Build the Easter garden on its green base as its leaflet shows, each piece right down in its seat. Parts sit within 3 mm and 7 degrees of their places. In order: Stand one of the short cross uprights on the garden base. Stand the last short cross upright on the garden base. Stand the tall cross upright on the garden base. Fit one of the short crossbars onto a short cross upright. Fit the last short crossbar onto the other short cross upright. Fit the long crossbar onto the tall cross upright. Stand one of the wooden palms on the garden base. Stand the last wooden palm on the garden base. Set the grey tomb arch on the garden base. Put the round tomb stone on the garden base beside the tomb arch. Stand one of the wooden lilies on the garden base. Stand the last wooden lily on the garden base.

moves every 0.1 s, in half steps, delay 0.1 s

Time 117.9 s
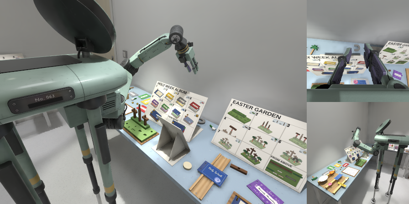C527 R562556469553579531567483428034e463559482

R536558431502530510500
R538566422504536511500e543522503
R540572418504538511500e545524500
R541572416502538510500e548528499
R541572416501538508500e555534497
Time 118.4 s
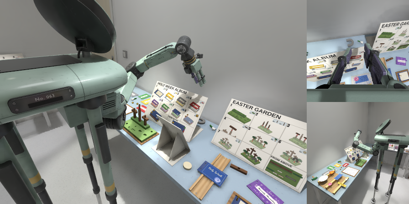C527 R570570453553583520549490413034e472564483

R541570419499536507500e554534496
R540570418500538506500e553536493
R542570415502540504500e555538492
R542572415500540503500e557542489
R542570418502538501500e553540488
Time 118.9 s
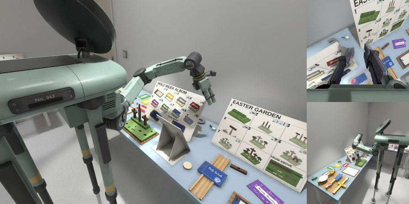C527 R581589431551586504517494402034e486573481

R540572418500538500500
R541572416501540498500
R541570419500538497500
R541570416500538494500e549546477
R541570416500538494500e545544476
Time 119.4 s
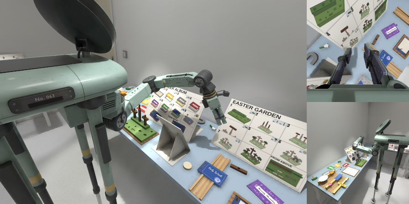C527 R593609407549586485480495402034e503586476

R542570418501538493500
R542570418499538492500
R541572419499538489500
R539570425499534489500
R534570439499528492500e529544470
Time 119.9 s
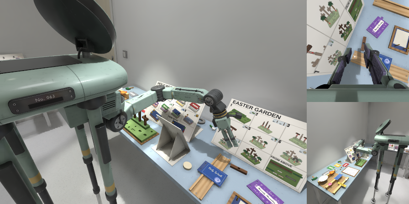C527 R604628386547583469448498415034e515600467

R527564457500518494500
R517550478500508494500
R508536491
R504516501
R502504501
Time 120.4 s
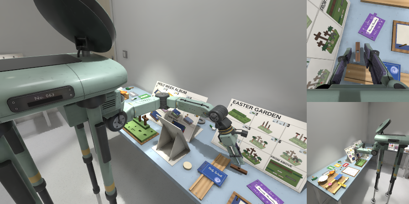C527 R608640378546581464439500421034e518606464

R500500500500500500500
R499500502
hold
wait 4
R501500498
hold
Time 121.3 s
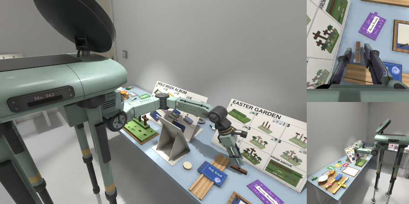C527 R608641378546581464439500421034e518606464

hold
hold
R504512495500500500493
R508526494
R509536492
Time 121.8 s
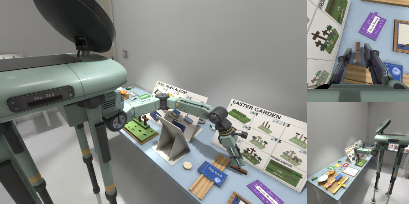C527 R609643377546581464439500421031e518608463

R508534494
R505532494
R503526497
R500520500
R499512502
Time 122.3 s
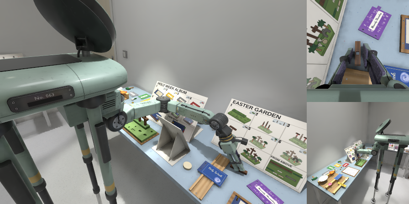C527 R611650376546581464439500421027e519611462

R500506500
R500502500
R500500500500500500472
hold
R500500500
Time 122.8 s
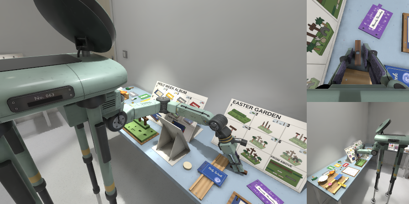C527 R610652376547581464439500421026e519612462

hold
hold
hold
hold
hold
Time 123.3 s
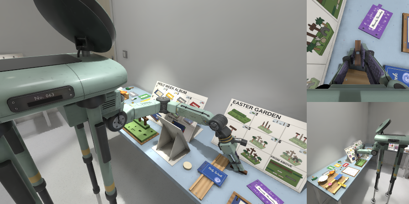C527 R610652376547581464439500421016e519612462

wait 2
R499488502e499488504
R497472503e502476504
R492448506
R488430505
R482420500503500497500
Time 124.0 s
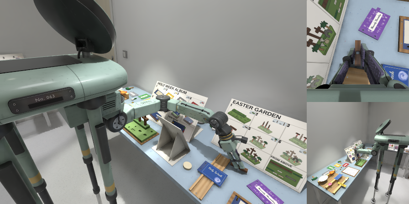C527 R610646377547581464439500421016e518609463

R475420489507500495500
R464422469512498489500
R453426451517498483500e510426485
R446430440523500480500
R446436443521500481500
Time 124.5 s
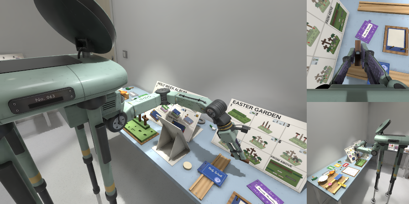C527 R602626371553580471440511421016e519595462

R458452453517500486500
R472466468512500489500
R486482483
hold
hold
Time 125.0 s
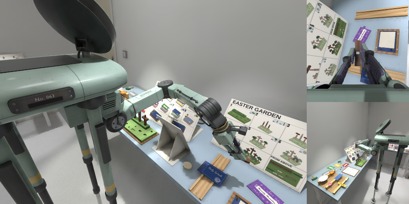C527 R592615361562576482442529424016e522582456

hold
hold
B500501500
B500504500
B500507500
B501510500
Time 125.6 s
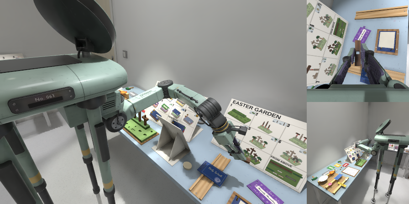C527 R592615361562576481442528424016e522582456

B501513500
B501516500
B501518500
B502521500
B502524500
